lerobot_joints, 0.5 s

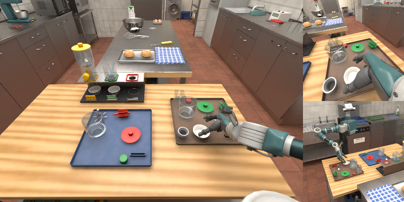R joints 85 121 -115 127 -156 27 -58, 359 -460 72, 55 36 -75, 49 -87 -6, 91, tips 15 -6 125, 24 100 126, 6 100 125, -10 40 66, -21 39 59. Torso joints 669. Base. Head -30 41. Camera 123 -48 579, 65 -38 -66, -50 -86 0
{"j1.pos": 85.3, "j2.pos": 120.7, "j3.pos": -114.8, "j4.pos": 126.7, "j5.pos": -155.7, "j6.pos": 27.2, "j7.pos": -57.9, "grip.pos": 95, "thumb_x.pos": 15.0, "thumb_y.pos": -6.4, "thumb_z.pos": 124.7, "index_x.pos": 23.7, "index_y.pos": 100.0, "index_z.pos": 125.7, "middle_x.pos": 6.4, "middle_y.pos": 100.1, "middle_z.pos": 125.1, "ring_x.pos": -9.8, "ring_y.pos": 40.0, "ring_z.pos": 65.6, "little_x.pos": -21.2, "little_y.pos": 39.0, "little_z.pos": 59.2, "t1.pos": 669.2, "forward.pos": 0.0, "left.pos": 0.0, "turn_left.pos": 0.0, "pan.pos": -30.2, "tilt.pos": 40.8}

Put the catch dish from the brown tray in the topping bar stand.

{"j1.pos": 93.2, "j2.pos": 120.4, "j3.pos": -123.5, "j4.pos": 123.8, "j5.pos": -158.2, "j6.pos": 26.8, "j7.pos": -59.4, "grip.pos": 95, "thumb_x.pos": 15.3, "thumb_y.pos": -7.3, "thumb_z.pos": 124.5, "index_x.pos": 23.6, "index_y.pos": 99.2, "index_z.pos": 125.7, "middle_x.pos": 6.4, "middle_y.pos": 99.4, "middle_z.pos": 125.9, "ring_x.pos": -9.9, "ring_y.pos": 40.7, "ring_z.pos": 65.2, "little_x.pos": -20.9, "little_y.pos": 39.0, "little_z.pos": 59.3, "t1.pos": 668.5, "forward.pos": -0.1, "left.pos": 0.0, "turn_left.pos": 0.0, "pan.pos": -30.2, "tilt.pos": 40.8}
